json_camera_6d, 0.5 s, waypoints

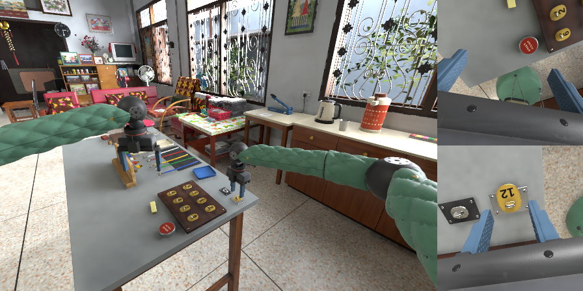R 89 220 923, 0 92 40, 63 31 -71, 48. L -273 79 697, 0 92 39, 100 0 -1, 110. Camera 617, 0 -92 -40
{"right": {"position": [0.089, 0.220, 0.923], "rotation": [0.779, -0.250, 0.576, 0.627, 0.310, -0.715], "gripper": 0.048}, "left": {"position": [-0.273, 0.079, 0.697], "rotation": [0.009, -0.395, 0.919, 1.000, 0.005, -0.008], "gripper": 0.110}}

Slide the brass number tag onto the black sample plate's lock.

{"right": {"position": [0.089, 0.250, 0.937], "rotation": [0.791, -0.244, 0.562, 0.612, 0.312, -0.726], "gripper": 0.048}, "left": {"position": [-0.274, 0.079, 0.697], "rotation": [0.009, -0.396, 0.918, 1.000, 0.006, -0.007], "gripper": 0.110}}
